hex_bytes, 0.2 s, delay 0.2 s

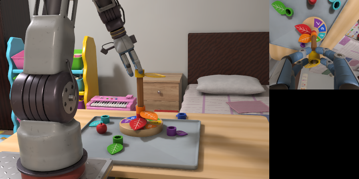R -9 253 1279, 35 93 7, -19 -1 98, 9, tips 18 -14 143, 18 11 143, -18 24 146, -18 -23 146. Base. Camera 504, -1 25 97, 100 3 0

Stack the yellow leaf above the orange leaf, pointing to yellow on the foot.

8A380298A7FF782802EFB800800800800800800800800800800800800800800800
